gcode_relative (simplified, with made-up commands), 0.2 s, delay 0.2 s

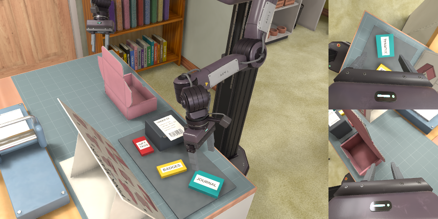R 544 -191 1043, 32 54 -78, 83 -55 -3, 44. L 482 476 973, -9 26 -96, 91 41 3, 93. Base. Camera 962 981 1711, -42 -65 -63, -85 52 4

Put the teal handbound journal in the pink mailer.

T2 G91 G1 X-0.1 Y0.7 Z-0.5
